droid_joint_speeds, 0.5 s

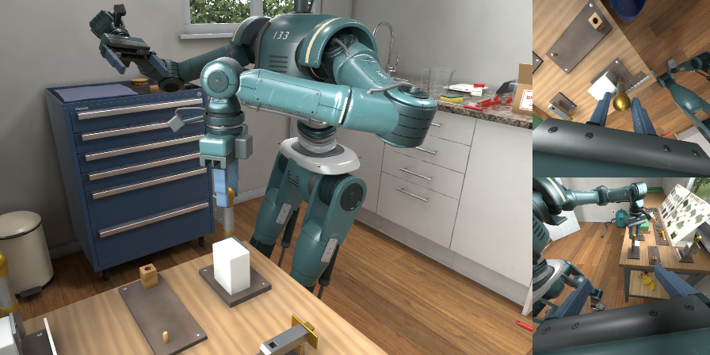R joints 65 31 -38 91 -62 89 -59, 446 -51 346, -27 84 -47, 91 38 16, 110. L joints 52 72 -46 112 -97 102 -9, 396 367 171, 0 0 -100, -70 -72 0, 35. Torso joints 451. Base. Camera 631 986 479, -42 -82 -38, -89 45 0

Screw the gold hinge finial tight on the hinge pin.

[0.00, 0.00, 0.00, 0.00, 0.00, 0.00, 0.00, 0.00, -0.05, -0.02, 0.07, -0.01, -0.01, 0.02, 2.07, 0.68, 0.000, 0.000, 0.000, 0.000]
